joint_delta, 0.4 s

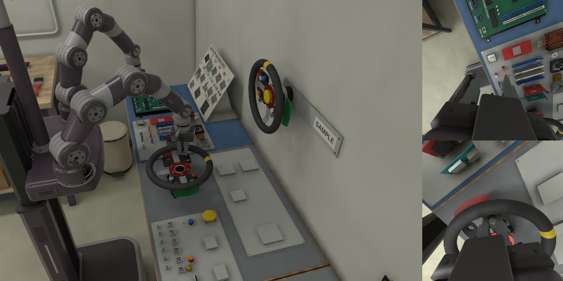R joints -23 36 26 78 1 40 -46, 476 -10 974, 0 1 -100, 93 -37 0, 16. L joints 37 13 18 112 0 36 23, 333 393 1063, 1 0 -100, 87 -50 1, 46. Torso joints 785. Base. Camera 247 -1178 1951, 23 76 -61, 96 -28 2

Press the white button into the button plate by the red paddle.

R500506503498500494500484 B500500500
